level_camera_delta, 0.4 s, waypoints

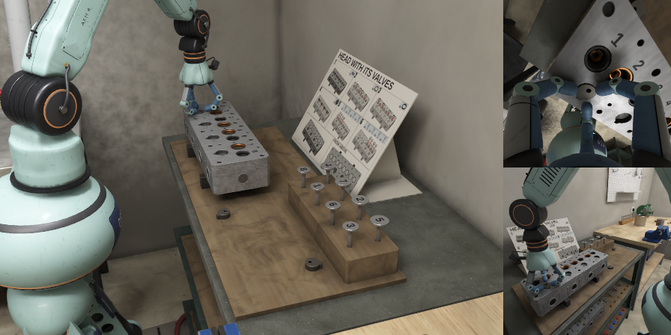R -171 556 1448, -1 100 0, 47 0 -88, 30, tips 0 -24 131, 19 10 131, -20 11 131. Base. Camera 681, -2 45 89, 100 4 0

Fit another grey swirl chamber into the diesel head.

R500494500500499500504t500500500i502502501m499501501 B499500500
